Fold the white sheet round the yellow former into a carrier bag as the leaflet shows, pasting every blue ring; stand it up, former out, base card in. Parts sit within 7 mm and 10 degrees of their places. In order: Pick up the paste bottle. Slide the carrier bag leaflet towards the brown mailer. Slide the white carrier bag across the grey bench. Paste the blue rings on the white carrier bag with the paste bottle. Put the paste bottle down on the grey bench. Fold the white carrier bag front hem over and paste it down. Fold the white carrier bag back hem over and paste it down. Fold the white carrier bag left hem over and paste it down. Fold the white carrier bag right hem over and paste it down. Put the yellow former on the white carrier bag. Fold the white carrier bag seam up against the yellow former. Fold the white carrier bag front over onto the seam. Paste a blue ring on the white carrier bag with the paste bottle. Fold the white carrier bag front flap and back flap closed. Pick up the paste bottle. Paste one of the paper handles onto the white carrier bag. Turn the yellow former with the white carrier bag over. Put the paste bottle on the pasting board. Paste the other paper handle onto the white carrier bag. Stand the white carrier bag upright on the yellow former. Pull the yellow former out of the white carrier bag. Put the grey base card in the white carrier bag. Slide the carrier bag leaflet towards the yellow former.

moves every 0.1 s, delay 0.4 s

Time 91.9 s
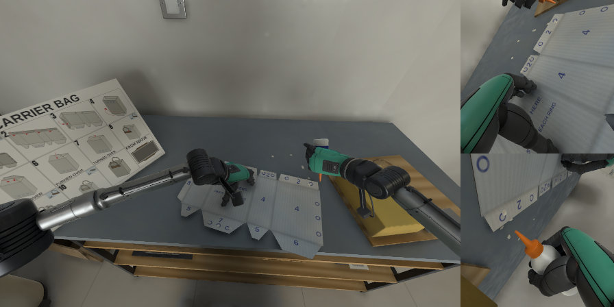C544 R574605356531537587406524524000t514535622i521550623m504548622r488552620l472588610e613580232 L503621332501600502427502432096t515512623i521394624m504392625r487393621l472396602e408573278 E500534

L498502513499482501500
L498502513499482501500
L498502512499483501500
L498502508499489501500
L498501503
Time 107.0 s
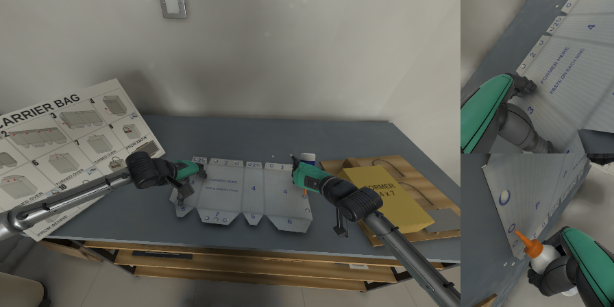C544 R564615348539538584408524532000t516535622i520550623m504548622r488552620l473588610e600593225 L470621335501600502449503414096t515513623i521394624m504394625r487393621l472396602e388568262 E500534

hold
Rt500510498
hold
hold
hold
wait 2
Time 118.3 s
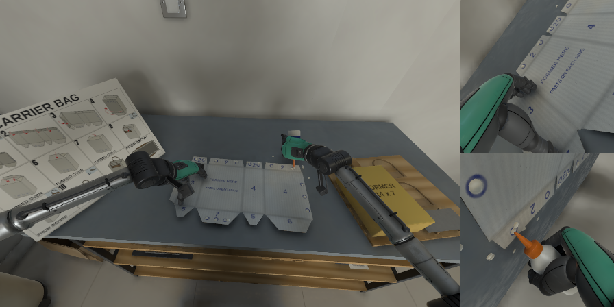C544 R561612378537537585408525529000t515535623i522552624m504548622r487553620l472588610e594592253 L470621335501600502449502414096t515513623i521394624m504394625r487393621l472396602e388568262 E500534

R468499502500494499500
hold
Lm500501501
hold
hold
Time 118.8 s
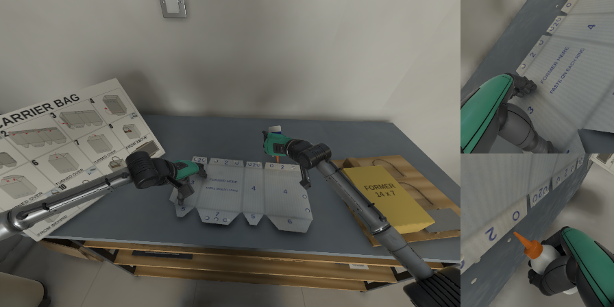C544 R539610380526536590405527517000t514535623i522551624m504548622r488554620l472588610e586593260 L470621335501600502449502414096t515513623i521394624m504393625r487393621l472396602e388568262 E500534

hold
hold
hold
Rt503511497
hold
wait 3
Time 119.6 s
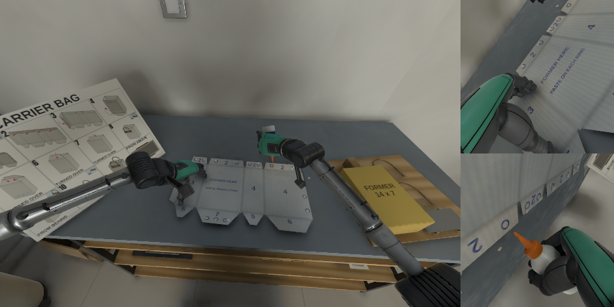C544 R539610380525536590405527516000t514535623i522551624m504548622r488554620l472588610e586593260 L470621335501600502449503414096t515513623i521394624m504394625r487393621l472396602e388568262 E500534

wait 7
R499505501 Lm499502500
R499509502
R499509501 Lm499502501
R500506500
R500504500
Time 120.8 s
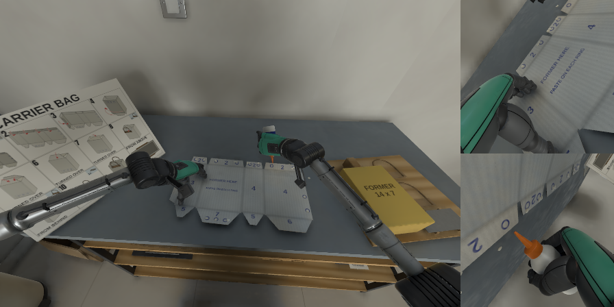C544 R539611380525536590405527516000t515535623i522551624m504548622r488554620l472588610e585593260 L470621335501600502449503414096t515513623i521394624m504393625r487393621l472396602e388568262 E500534

Lm500501501
hold
hold
R500500500
hold
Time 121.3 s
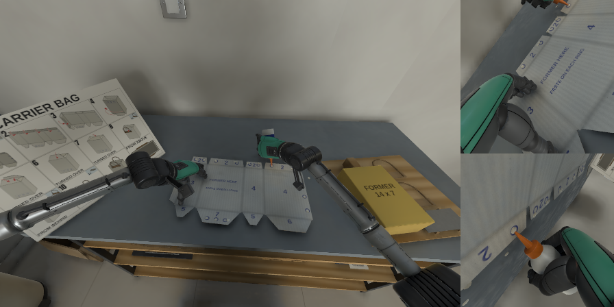C544 R539614380525536590405527516000t515535623i522551624m504548622r488554620l472588610e585594260 L470621335501600502449503414096t515513623i521394624m504394626r487393621l472396602e388568262 E500534

hold
Lm501501500
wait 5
Lm500502501
hold
hold
hold
hold
R500493500
R498487500
R487489502501498500500
R475496503501495499500
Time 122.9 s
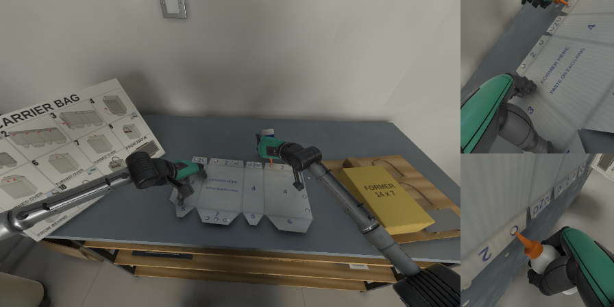C544 R539614380525536590405527516000t515535623i522551624m504548622r488554620l472588610e585594260 L470621335501600502449503414096t515513623i521394624m504394625r487393621l472396602e388568262 E500534

R468499503500494498500
R470500502500495498500
R481499501
R493500500500499500500
hold
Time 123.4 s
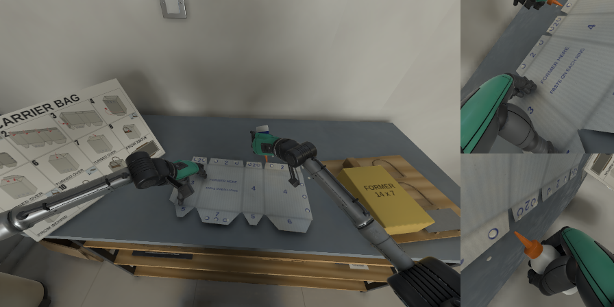C544 R530610381521535591405528511000t515535623i522551624m504548622r488554620l472588610e582593263 L470621335501600502449503414096t515513623i521394624m504394625r487393621l472396602e388568262 E500534

hold
Lm500502501
hold
hold
hold
hold
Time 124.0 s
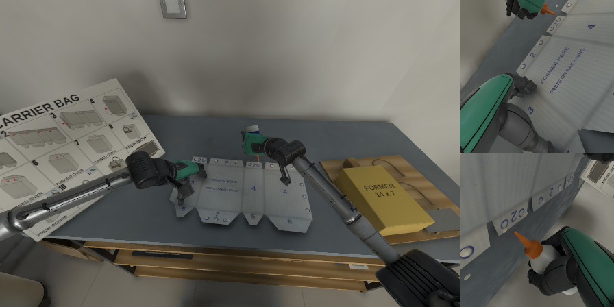C544 R525610382519535592405529509000t515535623i522551624m504548622r488554620l472588610e580593265 L470621335501600502449503414096t515513623i521394624m504394625r487393621l472396602e388568262 E500534

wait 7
Lm499501500
hold
hold
hold
hold
Lm500502501
hold
hold
hold
hold
R500504500
R501508500 Lm500502501
R501508499
R501506500
R500504500
R499502500 Lm501501501
R500501500
hold
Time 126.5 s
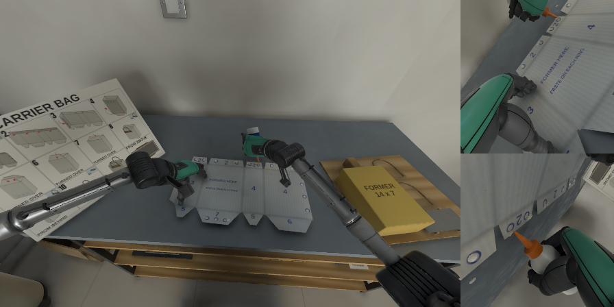C544 R525613381519535592405529509000t515535623i522551624m504548622r488554620l472588610e580594264 L470621335501600502449503414096t515513623i521394624m504394625r487393621l472396602e388568262 E500534

hold
hold
hold
hold
hold
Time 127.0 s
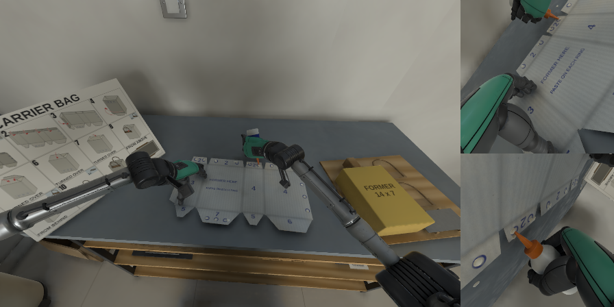C544 R525614382519535592405529509000t515535623i522551624m504548622r488554620l472588610e579594264 L470621335501600502449503414096t515513623i521394624m504394626r487393621l472396602e388568262 E500534

hold
Lm500502500
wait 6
Lm500502501
hold
R499495500
R498489500e498500501 Lm499502501
R486489501500497500500e493500505
R471496502500494499500
R473503502500495499500
R487508501 Lm500502501
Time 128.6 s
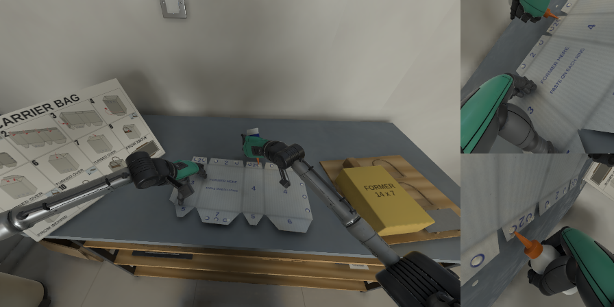C544 R524611382519534592405529509000t515535623i522551624m504548622r488554620l472588610e579594264 L470621335501600502449502414096t515513623i521394624m504394625r487393621l472396602e388568262 E500534

R498508500
R501505500 Lm500502501
R500502500
R500501500
hold
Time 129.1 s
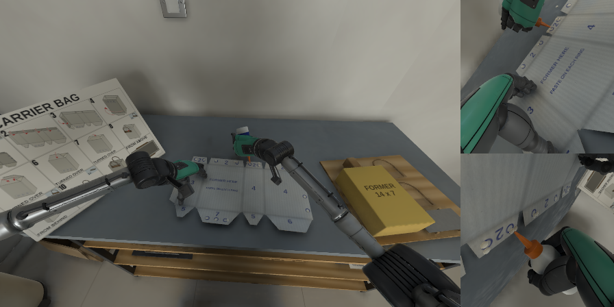C544 R516613382514534593405530503000t515535623i522551624m504548622r488554620l472588610e575593267 L470621335501600502449503414096t515513623i521394624m504394625r487393621l472396602e388568262 E500534

hold
hold
hold
hold
Lm501501501
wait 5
R500493500t503511497i499492497 Lm500501500
R498486500
R487488501500498499500
R475496502500495499500
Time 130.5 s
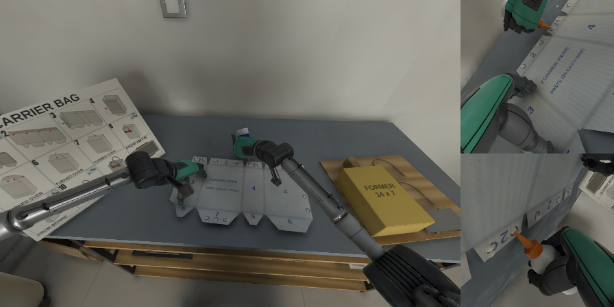C544 R516614382514534593405529503000t515535623i522551624m504548622r488554620l472588610e575593267 L470621335501600503449503414096t515513623i521394624m504394626r487393621l472396602e388568262 E500534

R468500503500494499500
R470500503501495499500
R480500501
R493500500500499500500
hold
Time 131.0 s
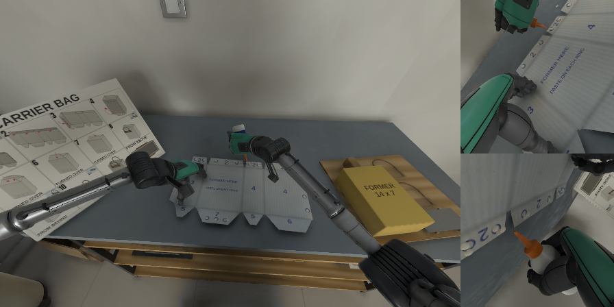C544 R507610383509534594405531498000t516535623i522551624m504548622r488554620l472588610e571592271 L470621335501600502449503414096t515513623i521394624m504393625r487393621l472396602e388568262 E500534

hold
hold
hold
hold
hold
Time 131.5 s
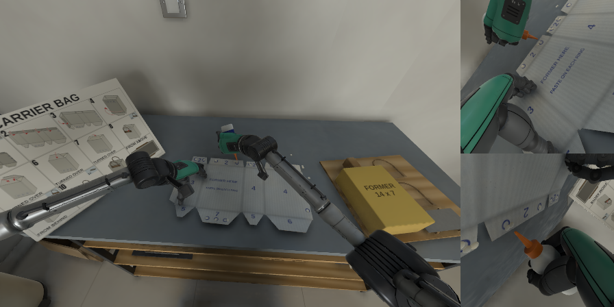C544 R502610383507533594405531496000t516535623i522551624m504548622r488554620l472588610e568591272 L470621335501600502449503414096t515513623i521394624m504393625r487393621l472396602e388568262 E500534

Lm499502501
hold
Rt501511497
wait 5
Lm500502500
hold
hold
R500503499 Lm501502501
R500507499
R500508499
R500506500
R500504500
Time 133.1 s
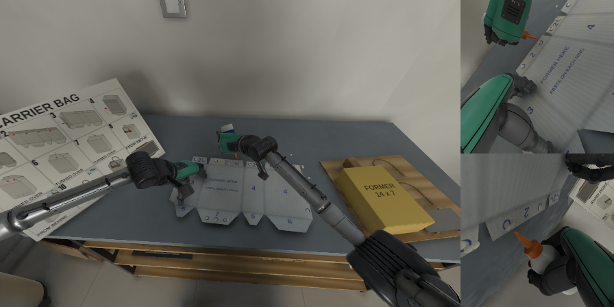C544 R502611383507533594405531496000t515535623i522551624m504548622r488554620l472588610e568591272 L470621335501600502449502414096t515513623i521394624m504393625r487393621l472396602e388568262 E500534

Lm500502501
R500501500
hold
hold
Lm500502501
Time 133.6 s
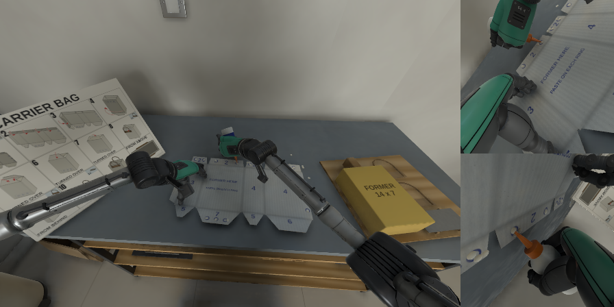C544 R502614383507533594405531496000t515535623i522551624m504548622r488554620l472588610e568592272 L470621335501600502449502414096t515513623i521394624m504393625r487393621l472396602e388568262 E500534

hold
hold
hold
Lm500502501
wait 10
R498486491500499500500
R496475481
R494478467e506511482
R492490455e505517473
R491496449500500499500e506518468
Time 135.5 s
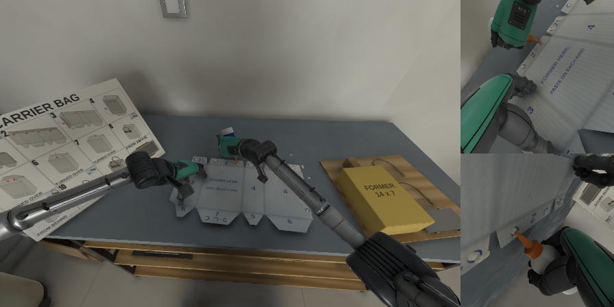C544 R501610380506533594405531495000t515535623i522551624m504548622r488554620l473588610e569592271 L470621335501600502449503414096t515513623i521394624m504394626r487393621l472396602e388568262 E500534

R491498448500499499500e506516468
R491498448
R491498448
R491497448 Lm500502500
R491499448500500500500
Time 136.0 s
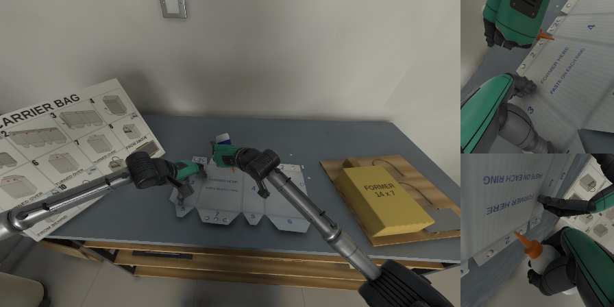C544 R497606359505533594405532494000t515535623i522551624m504548622r488554620l473588610e573599258 L470621335501600502449503414096t515513623i521394624m504394626r487393621l472396602e388568262 E500534

R491505454
R493510463
R496508478
hold
hold
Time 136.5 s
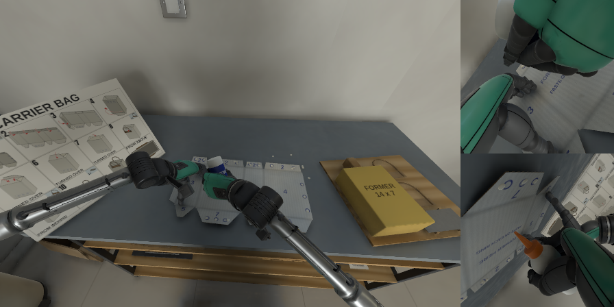C544 R492606332504533594405532493000t515535623i522551624m504548622r488554620l473588610e575605241 L470621335501600502449502414096t515513623i521394624m504393625r487393621l472396602e388568262 E500534

hold
Lm500502501
hold
hold
hold
Lm500502501
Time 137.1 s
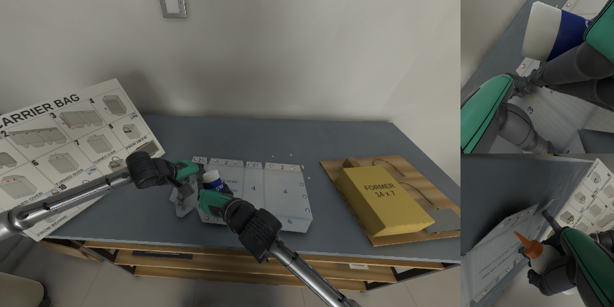C544 R491609327505533594406532493000t515535623i522551624m504548622r488554620l473588610e575605236 L470621335501600502449503414096t515513623i521394624m504394625r487393621l472396602e388568262 E500534

hold
hold
hold
hold
hold
Lm500503501
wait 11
R500500500
R498504500e497501497
R497509500e496501495
R498509500e498501496
R499506500e500501498 Lm500502501
R500504500e500500499
R500503500e500500499
hold
hold
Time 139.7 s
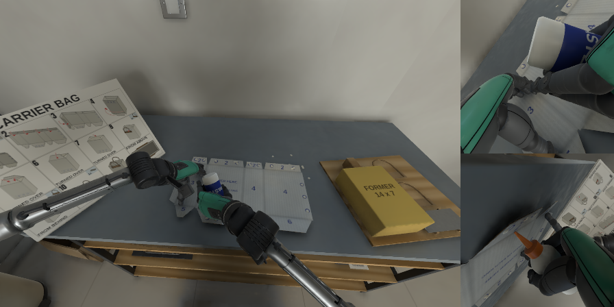C544 R491612327505533594406532493000t515535623i522551624m504548622r488554620l473588610e574606235 L470621335501600502449503414096t515513623i521394624m504394625r487393621l472396602e388568262 E500534

hold
Rt502512496
hold
hold
hold
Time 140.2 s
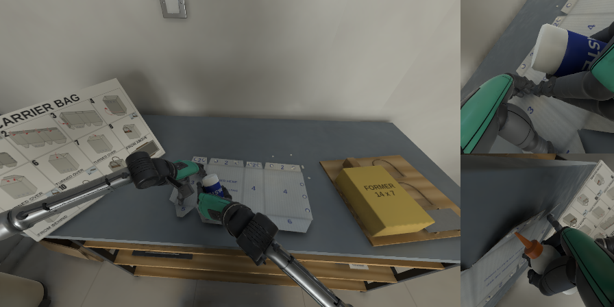C544 R491613327505533594406532493000t515536622i522551624m504548622r488554620l473588610e574606234 L470621335501600502449503414096t515513623i521394624m504394625r487393621l472396602e388568262 E500534

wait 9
R500493500
R498488500500499499500
R487490502500497499500
R478497503500496499500
R482504502
R493508501
R498509499i498491496r500499500l499506498
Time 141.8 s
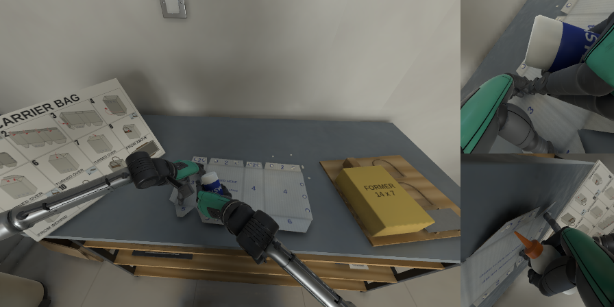C544 R487609327502533594406533491000t515536622i522551624m504548622r488554620l473588610e573606237 L470621335501600502449503414096t515513623i521394624m504394625r487393621l472396602e388568262 E500534

R500507500 Lm499503500
Lt501499500
R499502500t501511497i500493498r500499500
R499501499500499499500 Lt502499501
hold
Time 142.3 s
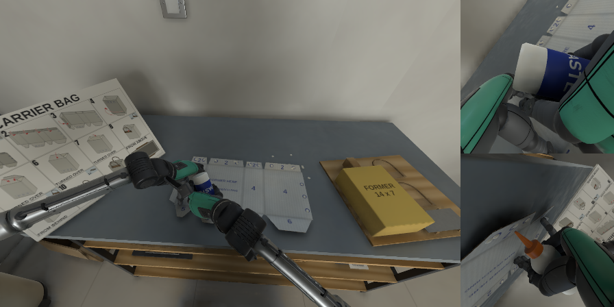C544 R484612328501533595406533490000t515536622i520550623m504548622r488554620l472584611e570606238 L470621335502600503449503414096t514513623i521394624m504393625r487393621l472396602e388568262 E500534

hold
hold
Rt502511497l500508498 Lt502499500m499503501
Lm499503502
hold
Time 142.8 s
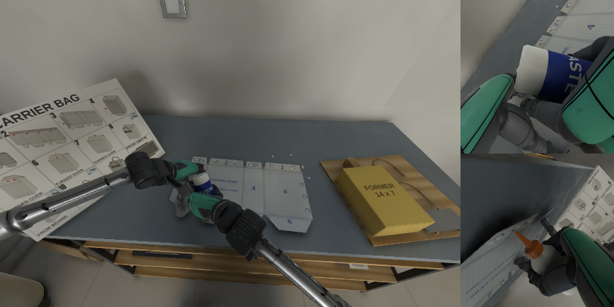C544 R484612328501533595406533489000t515535622i521551624m504548622r488554620l472584611e571606238 L470621335502600502449503414096t515512623i521394624m504393625r487393621l472396602e388568262 E500534

Lt502498500
Rl500505498
Lt501497500
hold
Ri499492497l500504499 Lt501497501m499504501
hold
